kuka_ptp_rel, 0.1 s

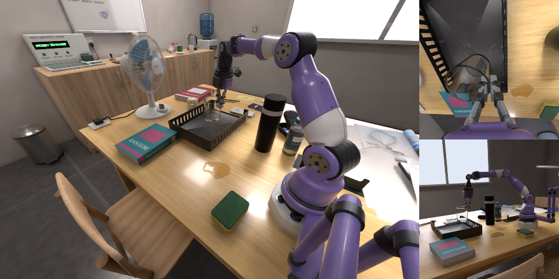R joints 26 35 64 -8 75 76, 388 -172 161, 11 -1 -99, -99 7 -11, 3. Camera 53 331 422, 49 -64 -59, -79 -61 0

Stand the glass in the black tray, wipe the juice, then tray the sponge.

PTP_REL {A1 2.19, A2 6.10, A3 -9.53, A4 -3.26, A5 3.58, A6 4.54}
GRIP(0.0)
